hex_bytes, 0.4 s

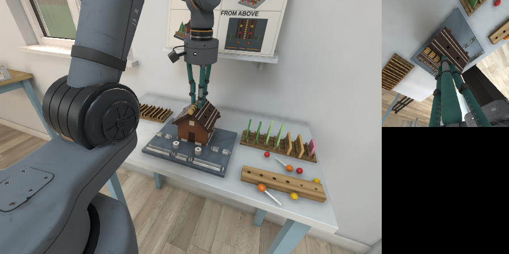R 32 267 552, 1 100 1, 93 0 -37, 25. Base. Camera 1248, 1 56 83, 100 -1 0

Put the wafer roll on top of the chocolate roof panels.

7FF801804800800800BA1800800800
